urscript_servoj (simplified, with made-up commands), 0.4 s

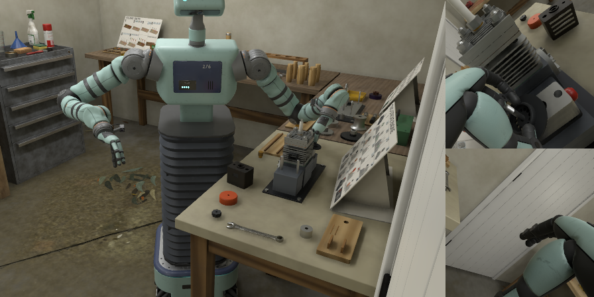R joints 2 62 -7 128 47 -37 33, 461 -267 115, 45 21 -87, 79 36 50, 81, tips 13 -10 103, 18 89 104, 3 89 105. L joints -5 39 41 120 124 -125 16, 311 421 105, -9 -13 -99, -84 55 0, 19, tips 14 -17 91, 14 -60 92, 5 -37 54. Torso joints 233. Base. Camera 1646 -62 694, -91 10 -41, 10 99 3
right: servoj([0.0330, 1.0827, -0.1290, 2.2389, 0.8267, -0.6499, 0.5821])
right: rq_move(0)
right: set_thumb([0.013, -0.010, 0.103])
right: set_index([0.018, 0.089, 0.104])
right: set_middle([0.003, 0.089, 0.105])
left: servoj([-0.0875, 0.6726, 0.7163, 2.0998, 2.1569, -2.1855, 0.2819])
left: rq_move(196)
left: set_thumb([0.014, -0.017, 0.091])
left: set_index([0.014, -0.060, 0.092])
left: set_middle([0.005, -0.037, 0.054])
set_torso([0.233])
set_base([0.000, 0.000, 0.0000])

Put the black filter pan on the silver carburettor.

right: set_thumb([0.013, -0.011, 0.103])
right: set_index([0.017, 0.090, 0.104])
left: servoj([-0.0892, 0.6720, 0.7159, 2.1017, 2.1533, -2.1829, 0.2845])
left: rq_move(182)
left: set_thumb([0.014, -0.013, 0.091])
left: set_index([0.014, -0.063, 0.092])
